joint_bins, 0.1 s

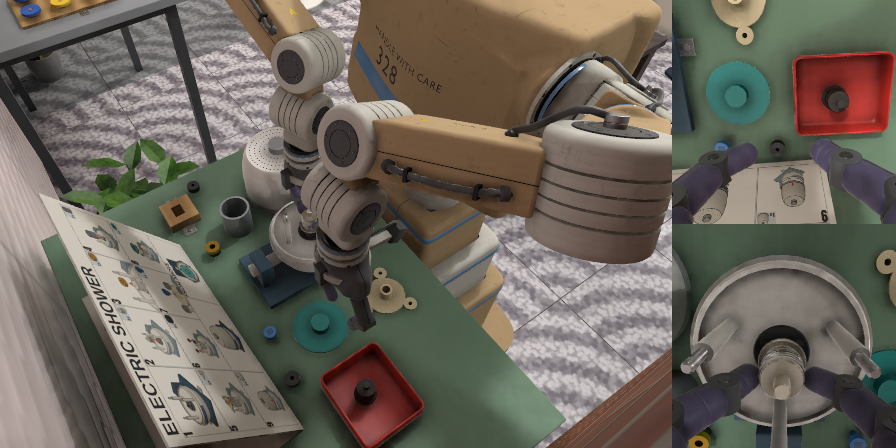R joints 114 -11 -108 99 -64 18 111, 299 -1 118, 0 0 -100, 1 100 0, 27, tips 0 -23 145, 0 20 145. L joints 126 24 -116 111 -69 25 84, 370 202 186, 0 0 -100, 0 100 0, 34, tips 0 26 146, 0 -25 146. Torso joints 461. Base. Camera 565 477 831, -33 -49 -80, -83 56 0

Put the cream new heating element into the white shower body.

128 128 128 129 128 128 129 64 128 128 128 128 128 128 128 128 128 128 128 128 128 69 128 128 128 128 128 128 128 128 128 128
